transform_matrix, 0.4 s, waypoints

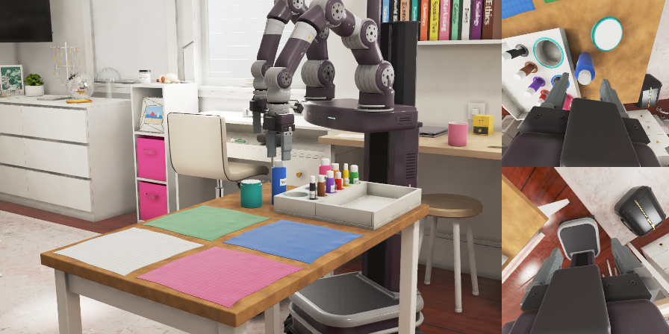R 332 -110 160, 0 0 -100, 0 -100 0, 94. L 469 302 150, 0 1 -100, 18 -98 -1, 61. Base. Camera 1255 1928 465, -39 -90 -19, -92 40 -2
right matrix: 1.000 0.000 -0.002 0.332 0.000 -1.000 -0.001 -0.110 -0.002 0.001 -1.000 0.160; gripper: 0.094
left matrix: 0.984 0.178 0.004 0.469 0.178 -0.984 0.008 0.302 0.006 -0.007 -1.000 0.150; gripper: 0.061
base: 0.000 0.000 0.000

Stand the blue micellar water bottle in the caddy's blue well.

right matrix: 1.000 0.000 -0.001 0.332 0.000 -1.000 0.000 -0.110 -0.001 0.000 -1.000 0.160
left matrix: 0.984 0.178 0.006 0.468 0.178 -0.984 0.008 0.303 0.007 -0.007 -1.000 0.100
